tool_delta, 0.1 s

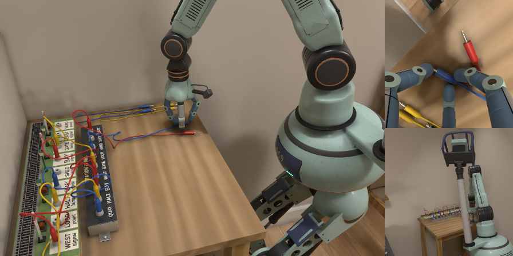R -32 592 933, 4 100 2, -82 4 -57, 30, tips 0 -34 147, 15 9 146, -15 9 147. Base. Camera 612, 0 55 83, 100 0 0

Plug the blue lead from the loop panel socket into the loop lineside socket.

R500500504500500500499i500500500m500500500 B500500500
